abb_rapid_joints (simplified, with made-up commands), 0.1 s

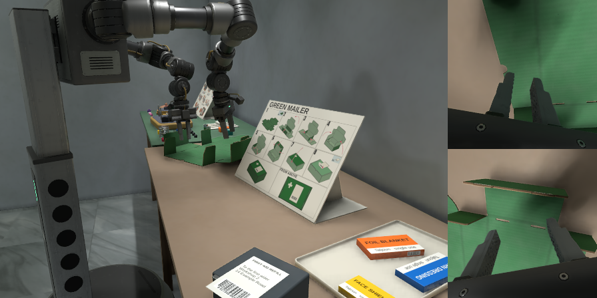R joints 93 19 -123 104 -56 -17 49, 523 -164 904, 22 0 -98, -81 -55 -18, 63. L joints 75 5 -103 101 -68 -17 86, 403 -10 873, -2 -17 -99, 99 -12 0, 23. Torso joints 824. Base. Camera -247 -1273 1200, 54 80 -26, 83 -56 -2
T_ROB_R: MoveAbsJ [92.8,18.8,-123.4,103.6,-56.2,-17.4,48.7], v10, fine, tool0;
T_ROB_R: g_MoveTo 62.8;
T_ROB_L: MoveAbsJ [75.2,5.2,-103.2,100.6,-68.0,-16.9,85.6], v10, fine, tool0;
T_ROB_L: g_MoveTo 23.1;
Set_torso [824.3];
Set_base [0.0,0.0,0.0];

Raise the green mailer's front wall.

T_ROB_R: MoveAbsJ [93.0,20.7,-125.9,113.1,-53.9,-27.6,38.6], v400, fine, tool0;
T_ROB_R: g_MoveTo 55.8;
T_ROB_L: MoveAbsJ [77.4,4.0,-101.2,105.8,-71.5,-16.2,92.4], v300, fine, tool0;
T_ROB_L: g_MoveTo 50.1;
